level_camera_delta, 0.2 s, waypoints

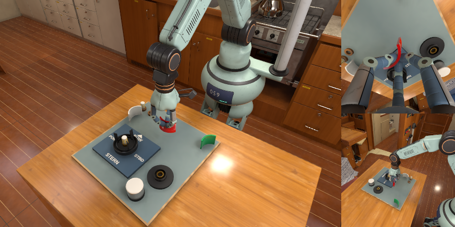R -16 571 568, 1 100 -2, -39 -1 -92, 3, tips 0 -10 146, 7 5 145, -7 5 145. Base. Camera 713, 0 68 73, 100 0 0

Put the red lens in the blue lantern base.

R479495504499540499497t500509496i495493496m504493496 B500500500
